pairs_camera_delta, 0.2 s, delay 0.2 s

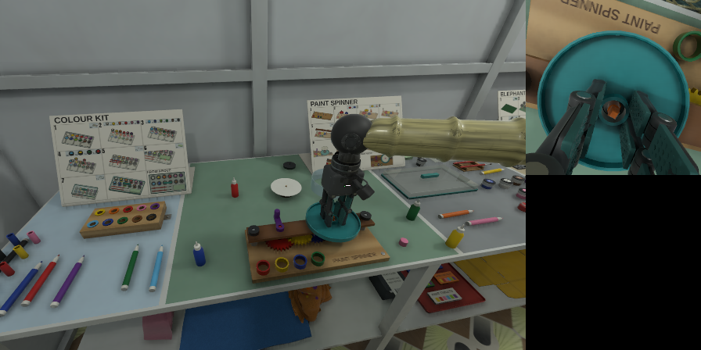R 189 108 611, -1 84 54, -98 9 -15, 26. Base. Camera 1305, 0 -84 -54

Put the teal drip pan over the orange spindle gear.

position x=+0 y=+4 z=+2 rotation rx=+0.1 ry=+0.1 rz=-0.1 grip=-26 | base forward=+0 left=+0 turn_left=+0.0
